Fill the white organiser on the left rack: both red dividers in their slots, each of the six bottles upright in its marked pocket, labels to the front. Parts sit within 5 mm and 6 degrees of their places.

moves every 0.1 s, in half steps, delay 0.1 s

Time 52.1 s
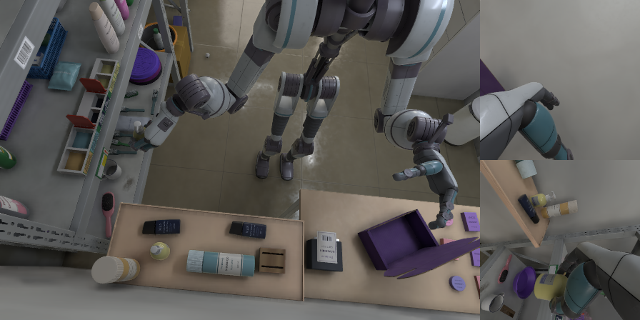C568 R428719360430569519467493406047t521523653i530591655m506590654e506768431 L623667292419485444444496583119t521513652i530370654m506370654e684766406

R447480602504476501500
R449480603504478501500
R452480601502478498500
R450480599502478498500e481480572
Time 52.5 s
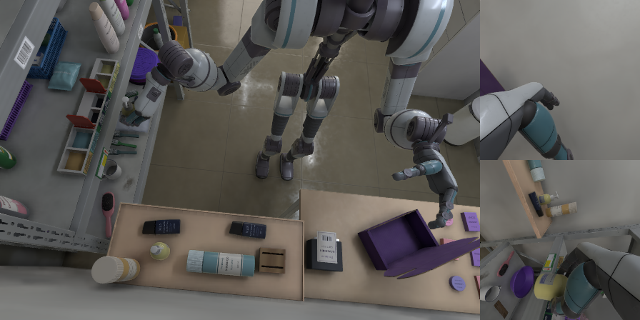C568 R417715380428569509483495402047t521523653i530591655m506590654e499765452 L622666292419485444444496583119t521513652i530370654m506370654e684766406

R448478600504478499500e478478567
R448478600504478499500e477476563
R448480600504478499500e475472561
R446480598504478499500e472470556
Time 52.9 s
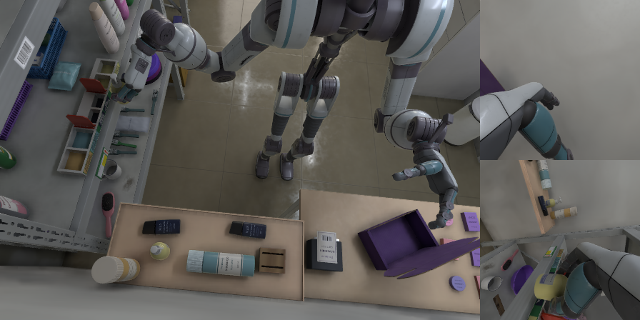C568 R407710400428569498500496400047t521523653i530591655m506590654e495760467 L622667292419485444444496583119t521513652i530370654m506370654e684766406

R444482598504480499500e468466553
R442486597505480497500e469466551
R443492592505482497500e470466543
R447498582504484499500
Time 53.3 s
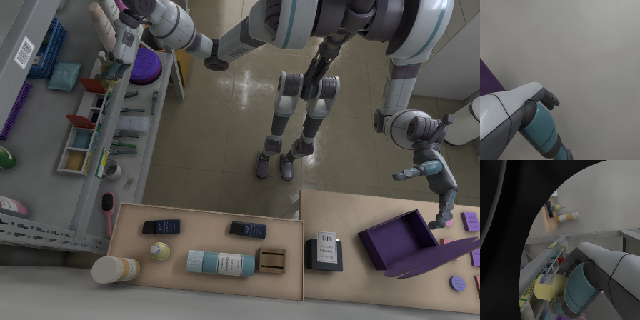C568 R395707420430571488515499401047t521523653i530591655m506590654e489754478 L623667292419485444444496583119t521513652i530370654m506370654e684767406

R454504567504488499500
R462510552502492498500
R473512538
R481512525
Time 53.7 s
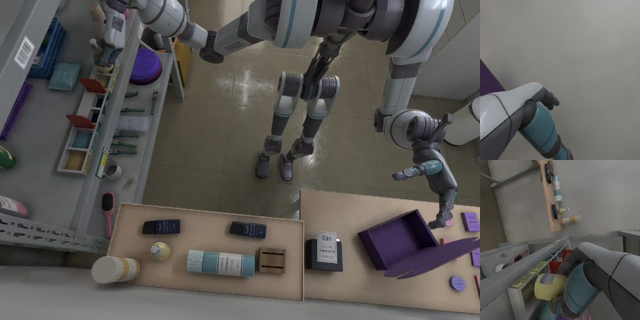C568 R386709433432572483524500403047t521523653i530591655m506590654e485748484 L622667292419485444444496582119t521513652i530370654m506370654e684766406

R490506512
R497502504
hold
hold
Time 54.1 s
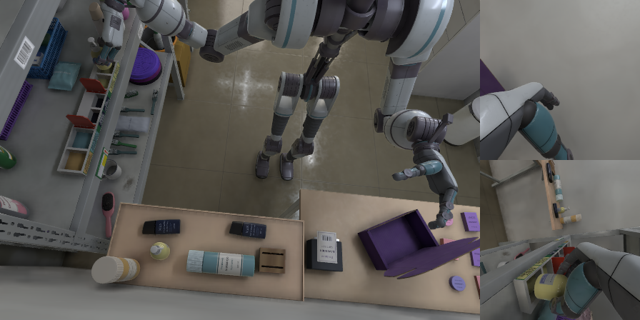C568 R384710435432572484523500403047t521523653i530591655m506590654e485748485 L622667292419485444444496582119t521513652i530370654m506370654e684766406

hold
hold
R500498500
R500496500
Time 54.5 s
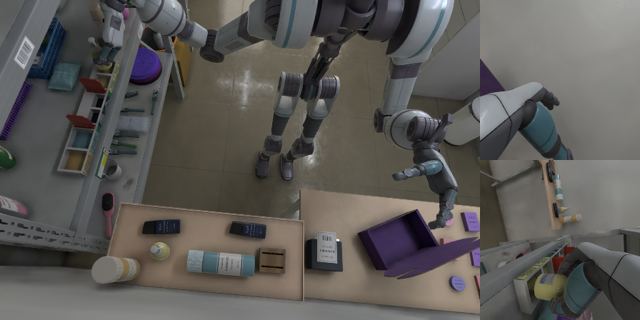C568 R384710435432572484523500403047t521523653i530591655m506590654e485748485 L622667292419485444444496582119t521513652i530370654m506370654e684766406

hold
hold
hold
R500502500
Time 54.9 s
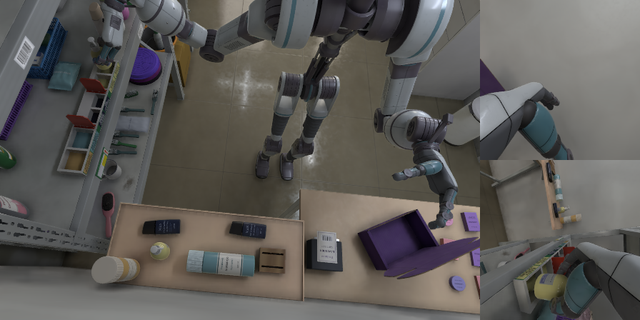C568 R384710435432572484523500403047t521523653i530591655m506590654e485748485 L622667292419485444443496582119t521513652i530370654m506370654e684766406

R500506498
R502510498502498498500
R502510498
R500510500t500519496m500495499
